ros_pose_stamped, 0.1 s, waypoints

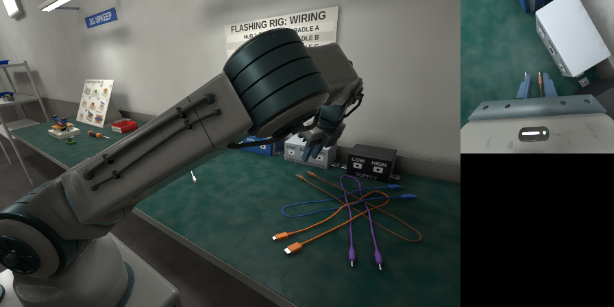R 655 -158 70, 19 38 -91, 90 -44 1, 24. Base. Camera 22 -413 382, 68 61 -40, 64 -77 -9
pose: {position: {x: 0.6551, y: -0.1582, z: 0.0705}, orientation: {x: -0.826, y: -0.519, z: -0.187, w: 0.112}}
gripper: {position: 0.0237}
base: {forward: 0.0000, left: 0.0000, turn_left: 0.000}

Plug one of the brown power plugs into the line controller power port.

pose: {position: {x: 0.6571, y: -0.1707, z: 0.0389}, orientation: {x: -0.829, y: -0.515, z: -0.187, w: 0.109}}
base: {forward: 0.0002, left: 0.0000, turn_left: 0.000}
